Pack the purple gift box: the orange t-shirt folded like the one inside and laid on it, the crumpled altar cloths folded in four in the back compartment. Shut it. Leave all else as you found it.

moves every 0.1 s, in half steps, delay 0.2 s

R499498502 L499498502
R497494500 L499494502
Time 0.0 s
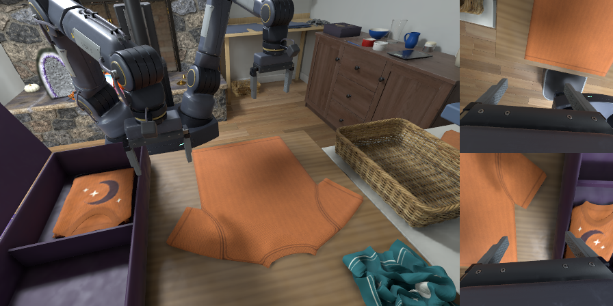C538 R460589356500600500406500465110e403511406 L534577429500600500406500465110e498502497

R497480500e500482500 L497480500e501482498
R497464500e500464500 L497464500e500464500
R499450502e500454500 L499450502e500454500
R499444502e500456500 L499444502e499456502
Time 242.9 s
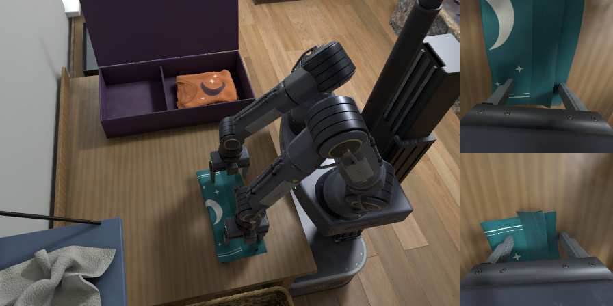C555 R508759404500600500598500522090e561643408 L520760352500600500597500523087e554630355

R490496500
R488498498
R490500500
R491502498
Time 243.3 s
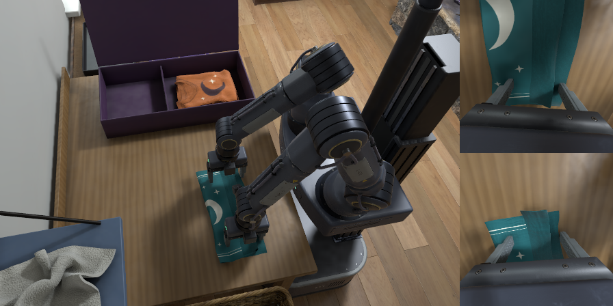C555 R506759404500600500598500522090e560644408 L520760352500600500597500523087e554630355

R494504501
R497506500
hold
hold
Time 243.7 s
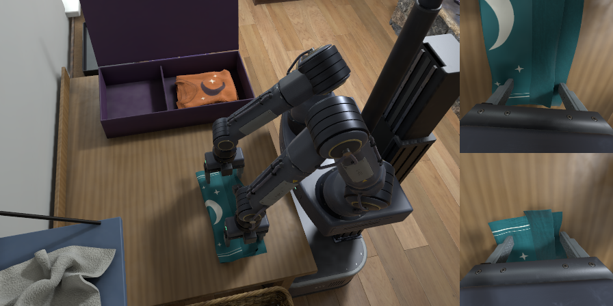C555 R504760404500600500598500522090e558644407 L520760352500600500597500523087e554630355

hold
R502502501 L502502501
hold
R502504501 L502504501
hold
R502506501
hold
hold
R502504501 L502506501
hold
L502504501
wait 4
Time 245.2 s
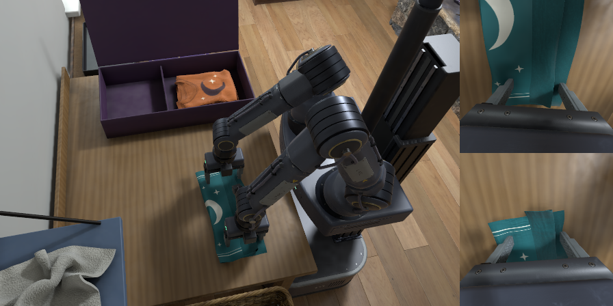C555 R504760403500600500598500522090e558645407 L520760352500600500597500523087e554630355

R502506501500500497503 L502504501499500502504
R500506500 L500504500
R497506500501498498507 L497504500500500500508
R497504500 L497504500
R497504500500500497510 L497504500499500502504
L497504500
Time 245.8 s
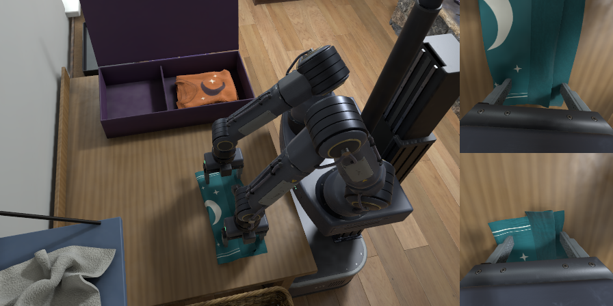C555 R504760403500600501597500523097e558645407 L520760352500600500597500523095e553630355

R499506502498500499504 L497504500500500500503
R499506502 L496504499
R497506500501500498503 L496504499500500503504
hold
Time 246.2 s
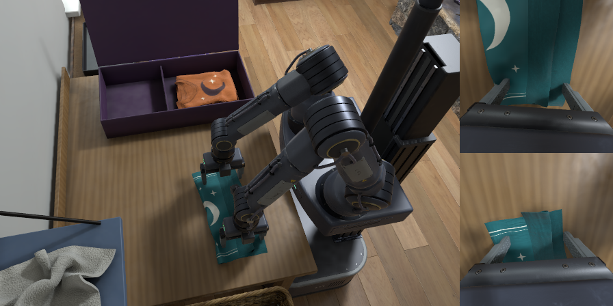C555 R503760403500600499597500522104e557645407 L519760352500600500597500523102e553631355

R499504502501500498504 L497504500500500500504
R496506502 L496504499
L496504499
hold
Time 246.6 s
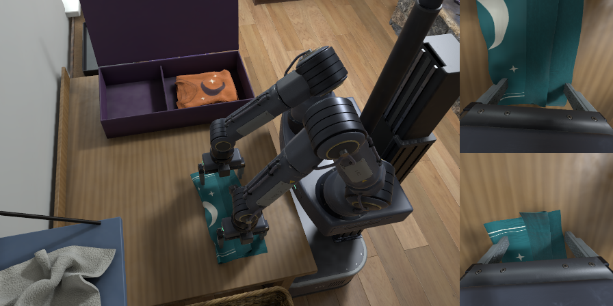C555 R502760403500600500597500522110e557645407 L518760352500600500597500523109e553631355

hold
hold
R500504503
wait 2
R502498501500500500494
hold
R502496501500500497490 L502506501
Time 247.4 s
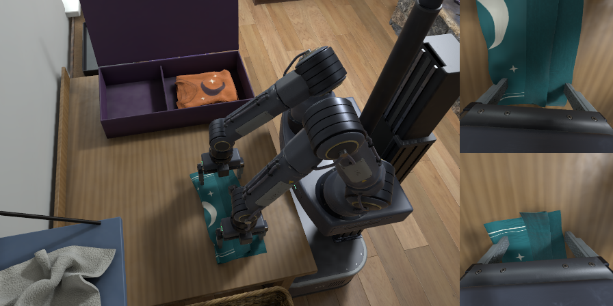C555 R502760403500600500597500523110e557645407 L518760351500600500597500523109e552631355

R502492501500502497490
R502490501501500498490
R502494504500498500490
R502498504499494502473
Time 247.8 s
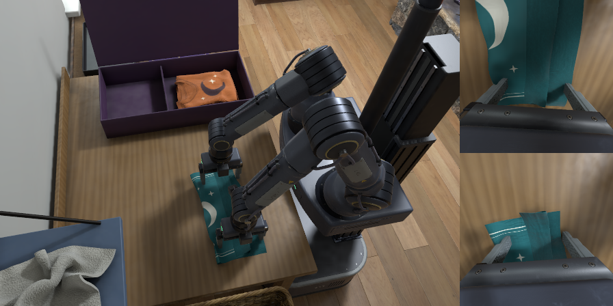C555 R502759403501600500598499522100e557645407 L518760351500600500597500523109e552631355

R503498505499492502500
R503498505500492503473
R502500504500494503500
hold
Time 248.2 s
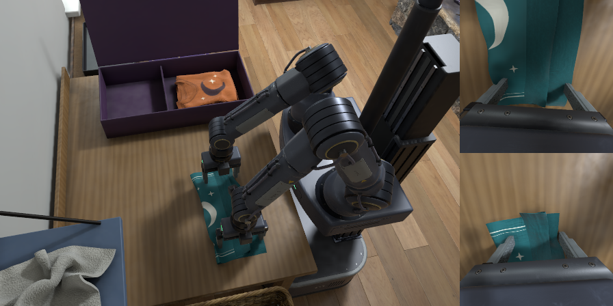C555 R502758403500600500596500526072e557644408 L518760351500600500597500523109e552631355

R502504501500498500500
R503506503
R502508501
R502506501
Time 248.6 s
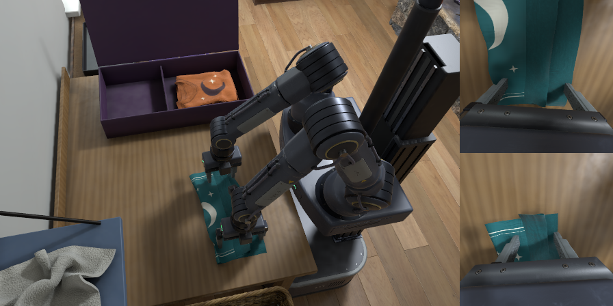C555 R502759404499600500596501529066e557644408 L518760351500600500597500523109e552631355

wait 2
R502502501
hold
R502504501
hold
R502506501
hold
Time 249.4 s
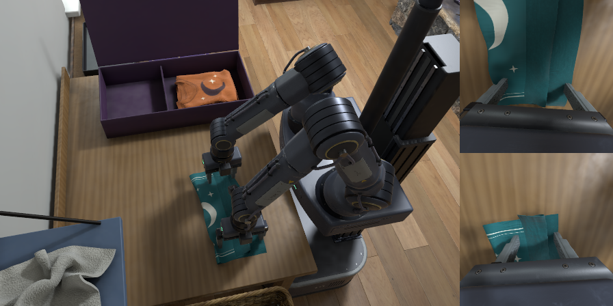C555 R502760404499600500596501529066e556644408 L518760351500600500597500523109e552631355

hold
R502504501
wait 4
R502506501
hold
R500504503500500500503
R499506502
R497504500499500502506
R497504500
R497506500500500500503
hold
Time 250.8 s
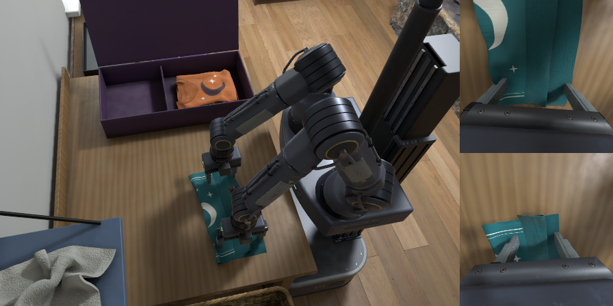C555 R502760404499600500596501529072e556644408 L518760351500600500597500523109e552631355

R497504500500500500504
R497504500
R497506500499500502503
R497506500
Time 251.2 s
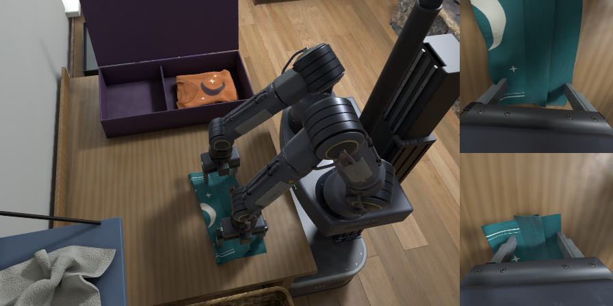C555 R501760403500600500596500529079e555645408 L518760351500600500597500523109e552631355

R496506502500500500503
R494504501
hold
hold
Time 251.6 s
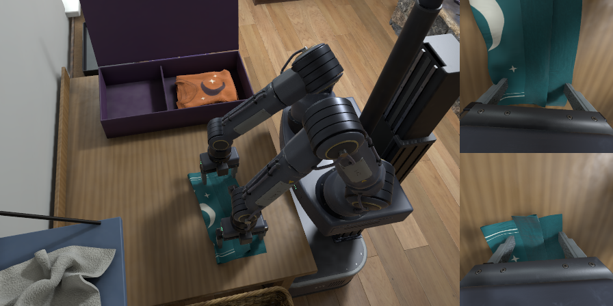C555 R500760403500600500596500529084e554645408 L518760351500600500597500523109e552631355

R499506502
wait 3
R499500502502500494500 L500498503502498494497
R499492504503500487500 L500490503503496487494
R499488504504500483500 L500486503504496483500
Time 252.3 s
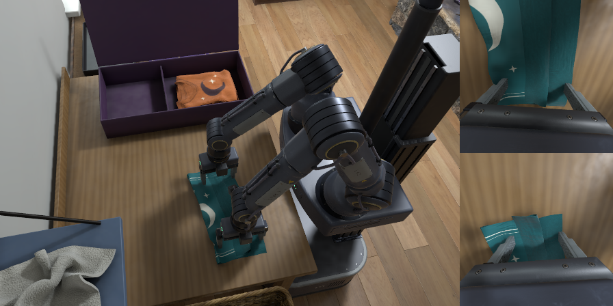C555 R500760403500600500596500529085e554645408 L518760351500600500597500523109e552631354

R499488504504500483500 L501486506504494483493
R500490503504500483500 L502488504504494483500
R502492504505498484497 L502492504503494484494
R503496503504500488500 L503496503502496488500
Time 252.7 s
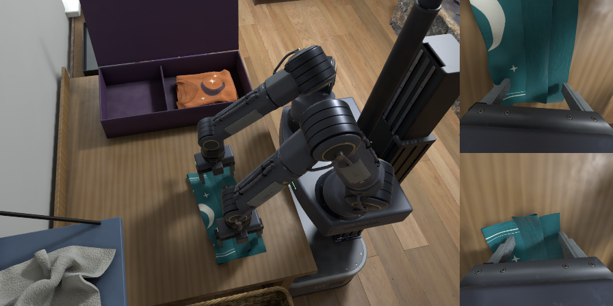C555 R499758404512599503595488529085e549646408 L517757352512599503596488527100e551632354

R504500501502500494500 L504498501501498493493
R504502501500500497500 L509502502
R506502502498500499494 L512504504500500500493
R507502503 L515504504500500500500
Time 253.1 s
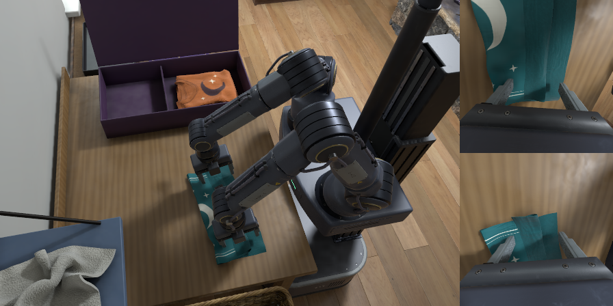C555 R500757404519598505594480529082e547648408 L518757352520598504594480529087e549633354

R507502503500500500500 L515502504
R509502502 L515502504
R510502503 L516502505500500500496
R515502504 L517502504
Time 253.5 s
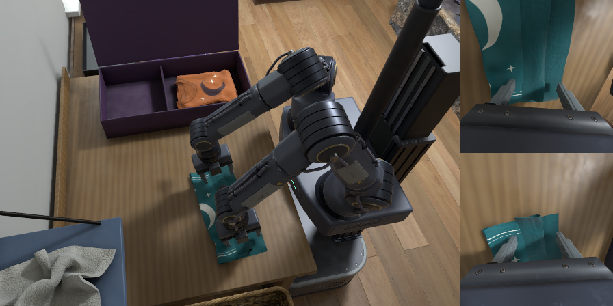C555 R501757404519598505594480529076e548647408 L520757353519598505594480529081e550633354

R516502505501500498497 L517502504
R517504504 L516502505
R517504504 L516502505500500497496
R519504505 L517502504
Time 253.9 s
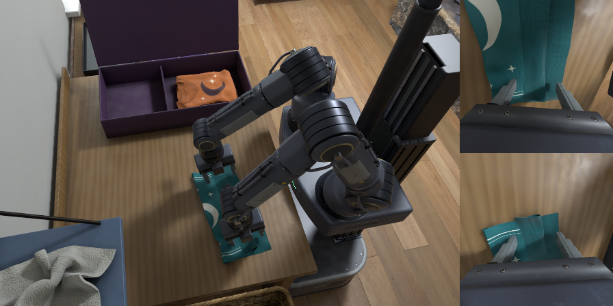C555 R503757405519598505594480529076e549646408 L523757353519598505594481529077e551632354

R519502508 L517502504
R521502506 L517502504
R519504505500500497496 L519502505501500498495
R519504505 L519504505
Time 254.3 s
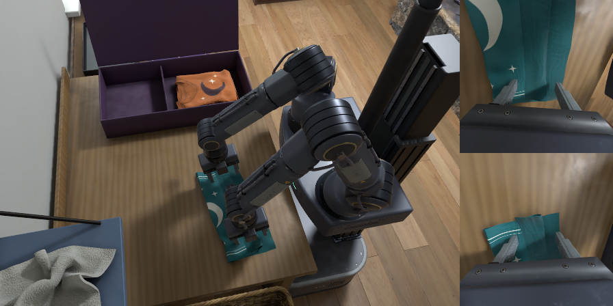C555 R506757405519598505594480529073e551645409 L526757354519598504594480529073e552631354

R519502505 L519502505
R519504505 L519502505
R518504507500500500495 L519502505498500499496
R519504508 L519502505
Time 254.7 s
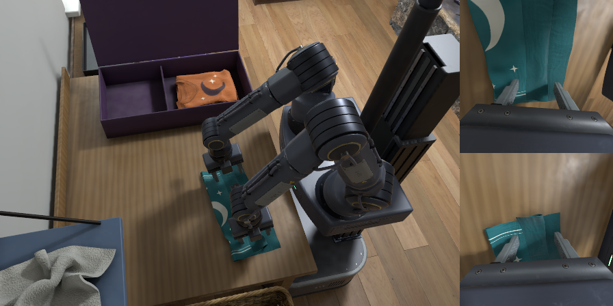C555 R509758406519598505594480529069e553644409 L529758354519598505594480529068e554630354

R519502505 L519502505
R519502505 L519502505
R517502504500500497496 L519502505501500498496
R518502507 L519502505
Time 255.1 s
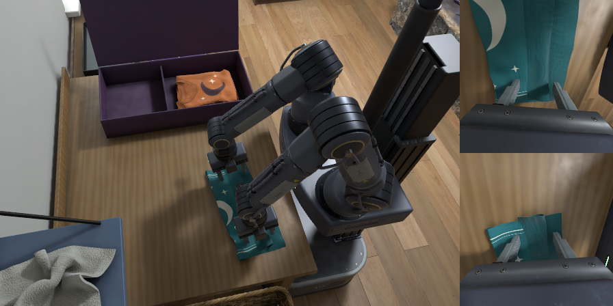C555 R512758407518598505594481529064e555643410 L532758355519598504594481529064e555629354

R516502505 L518502507
R513502503 L512502504
hold
hold
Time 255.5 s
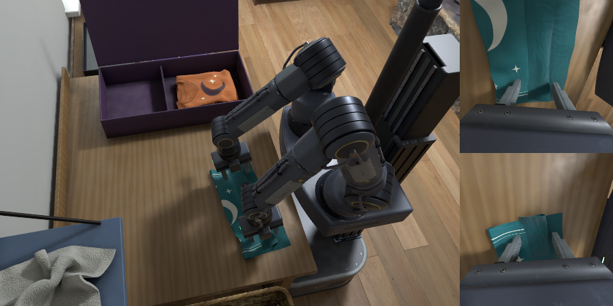C555 R515758407519598505594481529060e556642410 L535758356519598505594481529060e557629354

hold
R499502502 L499502502
R492502501 L491502498
R484502497 L480500497
R477502494 L471500495
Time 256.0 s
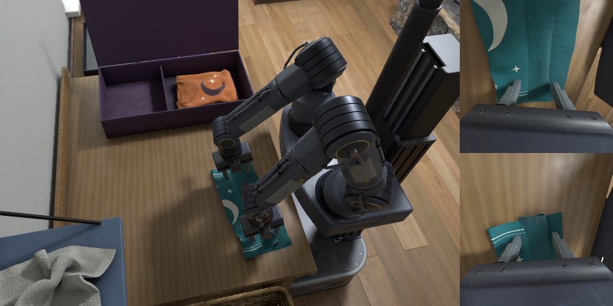C555 R515758407519598505594480529059e556642410 L535758356519598505594480529059e556629354

R472502493 L465502492
R470500496 L463500491
R470502496 L462500493
R468502495 L462500493
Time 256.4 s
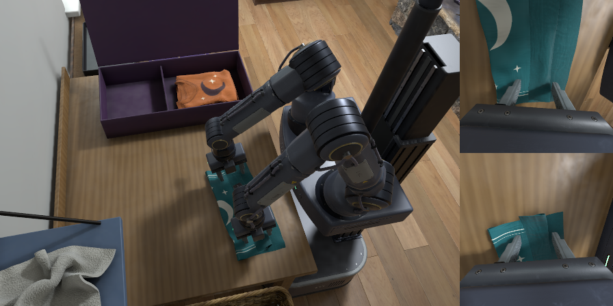C555 R510758406520598505594480529060e552644410 L528758354519598505594480529060e553631353

R469500493 L463500491
R471500495 L465500492
R475502496 L469500493
R480500497 L474500494
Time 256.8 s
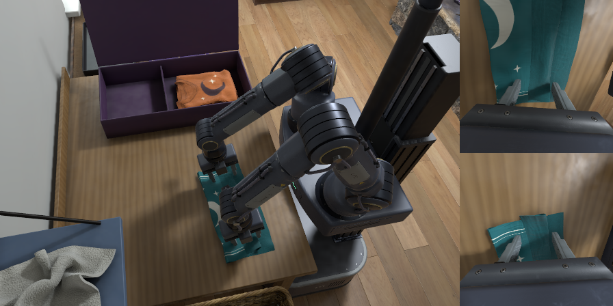C555 R503758404520598505594480529060e548646409 L520758352520598505594480529060e550633353

R486500499 L483500496
hold
L499500502
hold
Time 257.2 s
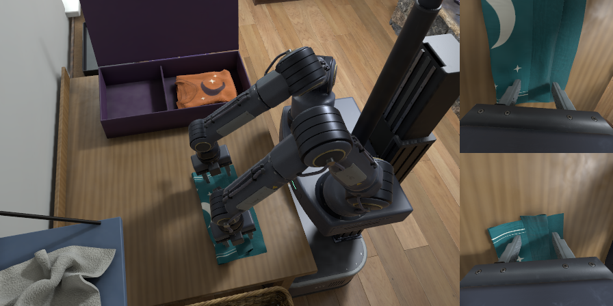C555 R500758404520598505594480529060e546647409 L516758351520598505594480529060e548635353

hold
L502498501
R502498501
R502496501 L502496501
R502494501 L502494501
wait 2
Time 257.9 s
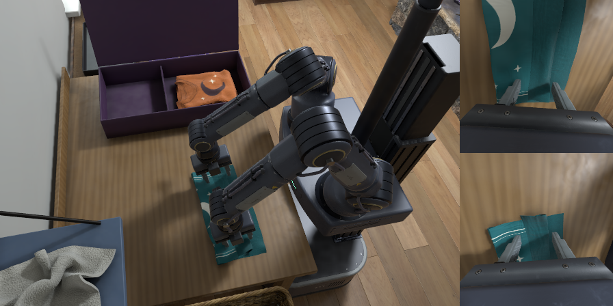C555 R500757404520598505594480529060e546647409 L516757351520598505594480529060e548634353

hold
R507500503 L509498505
R515500504 L516498505
R519498505 L521498506
R517498504 L519500505
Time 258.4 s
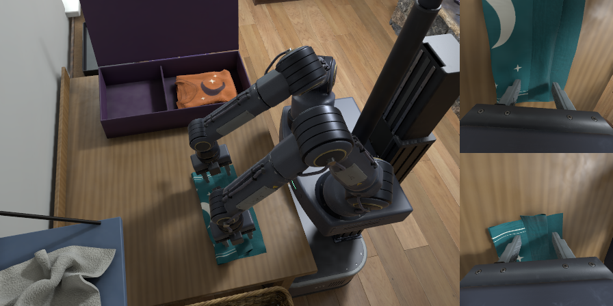C555 R501757404520598505594480529060e547647409 L517757352520598505594480529060e549634353

R516500505 L518500507
R516500505 L516498505
R518498507 L519498505
R519498505 L519498505
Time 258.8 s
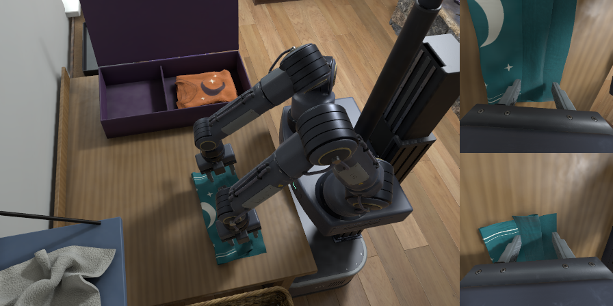C555 R504757405520598505594480529060e549645410 L521757353520598505594480529060e551633353

R517500504 L519498505
R516500505 L518498507
R516498505 L518500507
R519498505 L519500505
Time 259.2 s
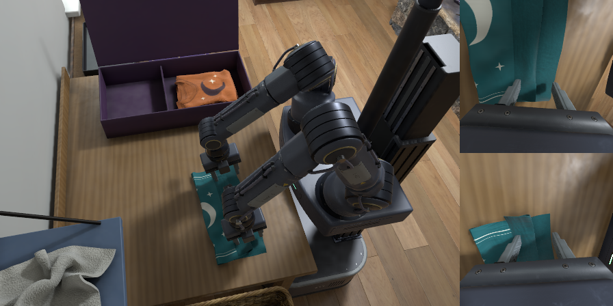C555 R507757405520598505594480529060e551644410 L524757353520598505594480529060e553631353

R519500505 L519498505
R516500505 L519498505
R516498505 L519498505
R518498507 L519500505
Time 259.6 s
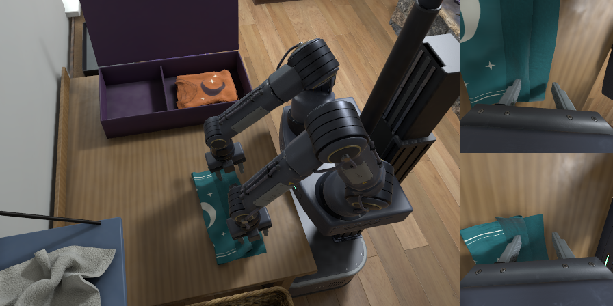C555 R511757406520598505594480529060e553643411 L528757354520598505594480529060e554630353

R519498505 L518500507
R517500504 L518498507
R516500505 L519498505
R516500505 L516498505
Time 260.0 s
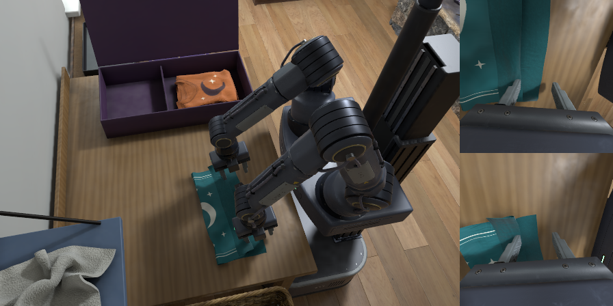C555 R514757407520598505594480529060e555641411 L532757355520598505594480529060e556629352

L512498504
hold
R500498503
hold
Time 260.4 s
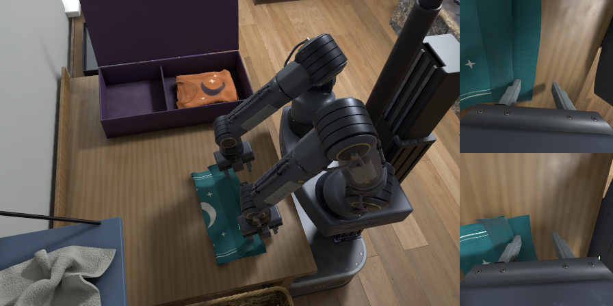C555 R517757408520598505594480529060e556641412 L535757356520598505594480529060e557629352

hold
hold
R500494500499500502496 L499494502499500502496
R497488500500500503491 L497490500499500502491
R494484501499500504500 L494486501497500503500
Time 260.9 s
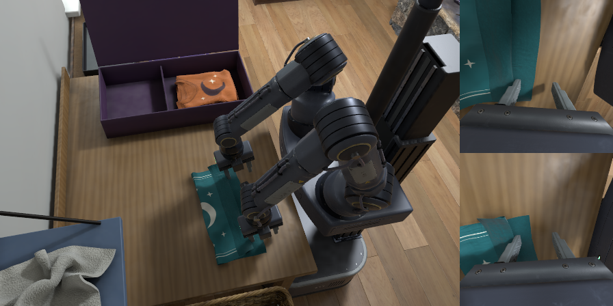C555 R517757408520598505594480529060e557640412 L534757356520598505594480529060e557629353

R491486498499500504485 L491484498499500504485
R488486498499500504500 L488484498499502504500
R485486496498500506494 L484486497498500506494
R483490496498502506500e505502497 L481490498498500506500
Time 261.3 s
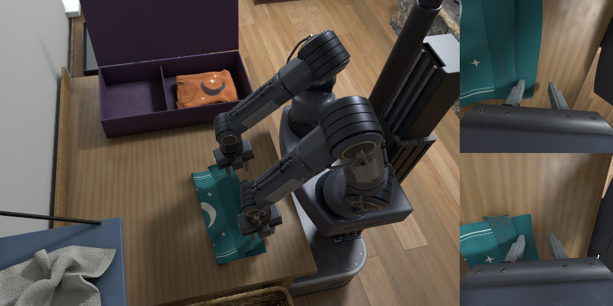C555 R515754407517598504594483529045e558639413 L533754355517598504594482529045e560627352

R480496497499502507496 L480494497498500506495
R471500495499500507500 L469500493498500506500
R461502492498500506495 L459502490499500507496
R450504488498500506500 L448506489499500507500e472512506
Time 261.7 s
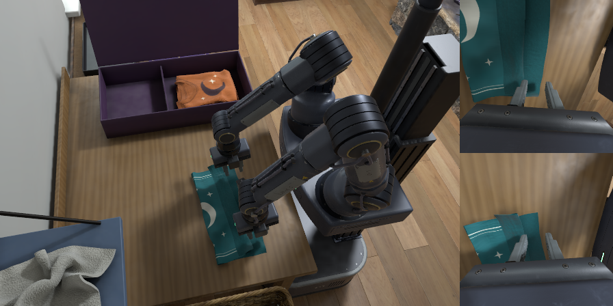C555 R511753406512599503595487528035e559640412 L528753354513599503595487529034e560627353

R449506487499500507496 L444508486498500509495
R453508488498500509500 L448508489497500507500
R459510490497500507496 L456508491497500507497
R472510493498500506500 L469508493498500506500
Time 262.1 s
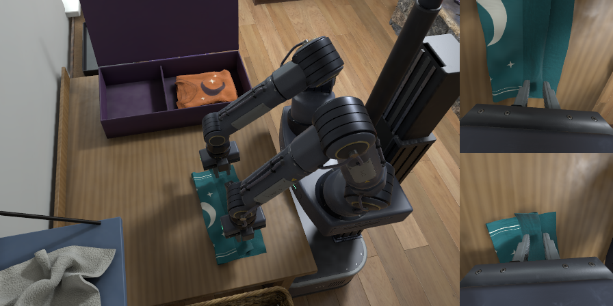C555 R501754404508600503595492529026e553643410 L517754351508600502595492529025e554630354

R484508497498500506500 L483508496498500506500
R496508499 L493508499499500504500
R499508502 L502508501
R502510501 L502510501
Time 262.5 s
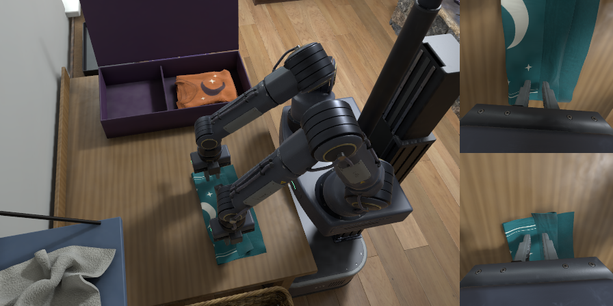C555 R495756402503600501596496529022e551645409 L511756350504600500596496529022e552632354

R502508501 L502510501
R502508501 L502508501
R502508501 L503506503
hold
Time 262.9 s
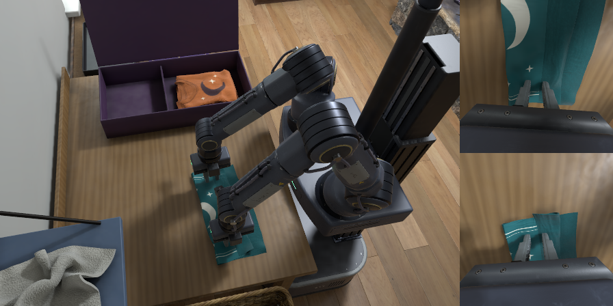C555 R495758402503600501596497529022e550646409 L511758350504600500596496529022e550633354

hold
hold
L500500500
R500502503 L500502500
R500504503 L500502503
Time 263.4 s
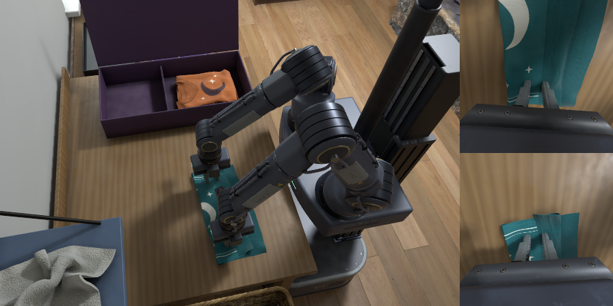C555 R495759402503600501596497529022e549646409 L511759350504600500596497529022e549633354

R502504501 L502502504
R503504503 L502504501
hold
hold
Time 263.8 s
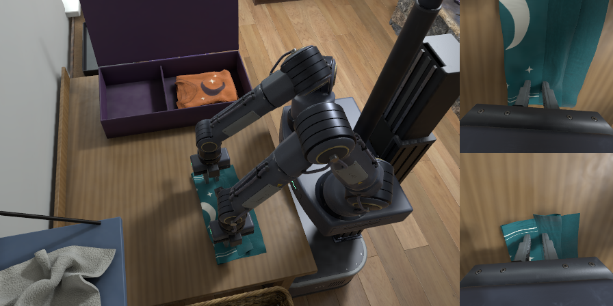C555 R495760402503600501596497529022e549646409 L511760350503600500596497529022e549633354

L502502501
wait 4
R502502501502500501500 L503502503500500500500
R502504501499498504500 L503502503500500503500
R503504503498498506500
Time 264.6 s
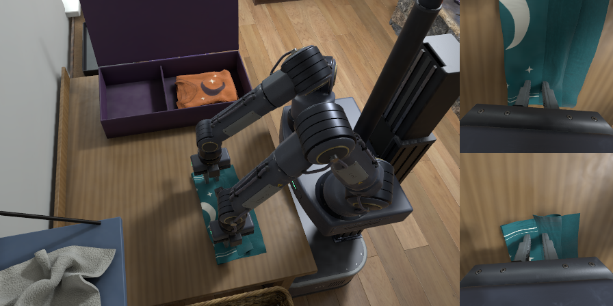C555 R495760402503600501596497529022e549646408 L511760350503600500596497529022e549633353

L502502501
R503502503502500501505 L503502503500500500505
R505502504 L506502502
R507504503500500500510 L507502503500500500510
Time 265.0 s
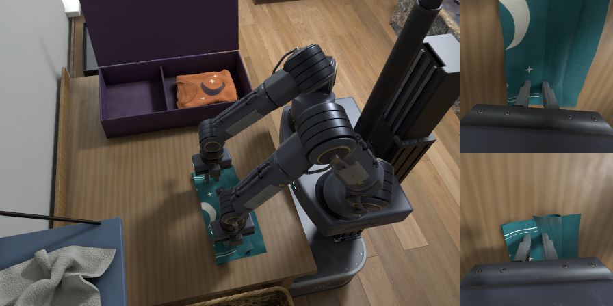C555 R495760402500600500596500529022e550646409 L511760350502600500596498529022e550633353

R509504505 L509502505
R510502503500500500507 L510502503500500500515
R510502503 L510502503
R510504503500500500506 L509504502500500500514
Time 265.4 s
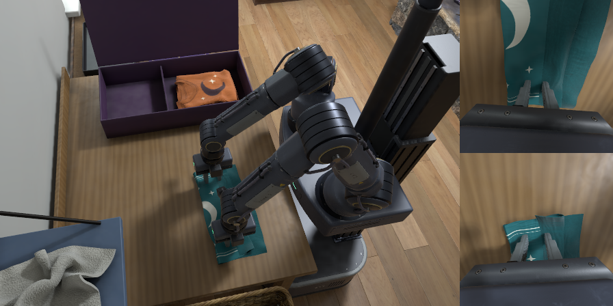C555 R496760402500600500596500529036e551645409 L512760350501600500596499529028e550633353

R507504503 L506502502
R507502503500500500505 L507502503500500500505
R509502505 L507502503
R510504503500498500505 L507504503500498500505
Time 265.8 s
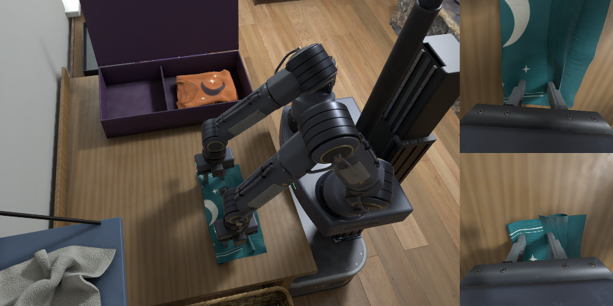C555 R497760403500600501596500529047e552645409 L514760351501600501596499529047e551632353

R510504503 L510502503
R507502503500500500506 L509502502500500497505
R507502503 L510502503
R507504503499500502505 L507504503500500500505
